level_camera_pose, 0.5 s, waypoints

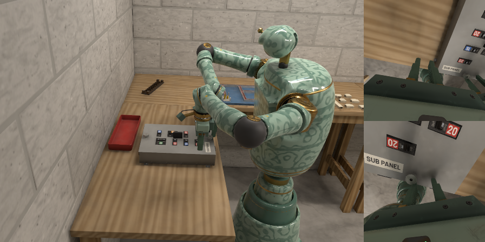R 167 724 1254, -1 100 0, -49 0 87, 35. L 99 650 1021, 0 100 0, 0 0 100, 22. Base. Camera 1661, 2 47 88, 100 -4 0
R542681563499600500451500587035 L525662505500600500500500600022 B500500500

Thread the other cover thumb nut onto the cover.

R537681556499600500451500587036 L525662505499600500500500600022
